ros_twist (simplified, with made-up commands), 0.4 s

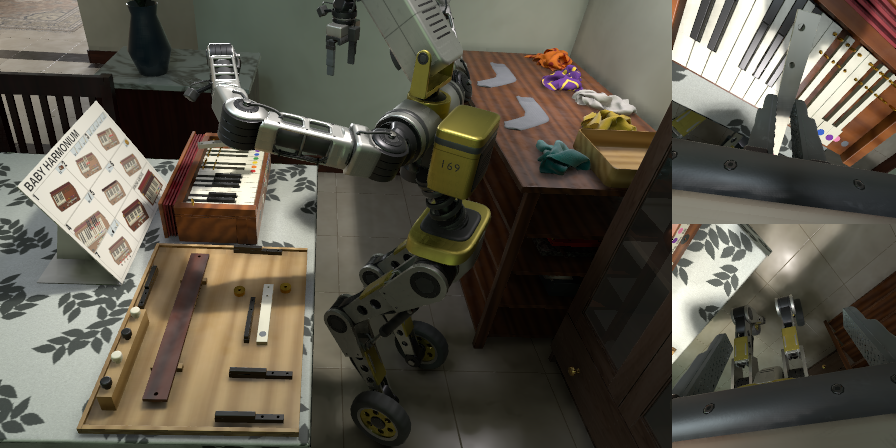R 370 -162 334, 0 0 -100, 0 -100 0, 110. L 492 206 217, -1 1 -100, 79 -62 -1, 15. Base. Camera -300 1083 824, 37 -71 -60, -86 -50 6

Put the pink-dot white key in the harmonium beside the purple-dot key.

right_twist: {linear: {x: 0.000, y: 0.000, z: 0.000}, angular: {x: 0.00, y: 0.00, z: 0.00}}
right_gripper: {position: 0.110}
left_twist: {linear: {x: 0.159, y: -0.225, z: -0.037}, angular: {x: 0.00, y: 0.00, z: -0.66}}
left_gripper: {position: 0.000}
cmd_vel: {linear: {x: 0.000, y: 0.000}, angular: {z: 0.000}}
